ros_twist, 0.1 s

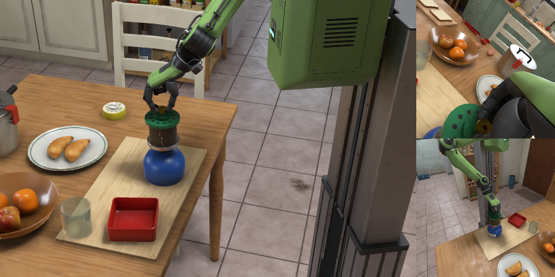R 310 -434 248, -2 -1 -100, 98 -18 -1, 18, tips 16 30 124, 23 64 125, 6 64 124, -10 41 57. Base. Camera 411 948 1086, -14 -82 -56, -99 16 1

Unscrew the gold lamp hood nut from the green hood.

twist: {linear: {x: 0.001, y: 0.002, z: -0.003}, angular: {x: 0.09, y: 0.09, z: 1.10}}
gripper: {position: 0.004}
thumb: {thumb_x: 0.000, thumb_y: 0.000, thumb_z: 0.000}
index: {index_x: 0.000, index_y: 0.000, index_z: 0.000}
middle: {middle_x: 0.000, middle_y: 0.000, middle_z: 0.000}
ring: {ring_x: 0.000, ring_y: 0.000, ring_z: 0.000}
cmd_vel: {linear: {x: 0.000, y: 0.000}, angular: {z: 0.00}}
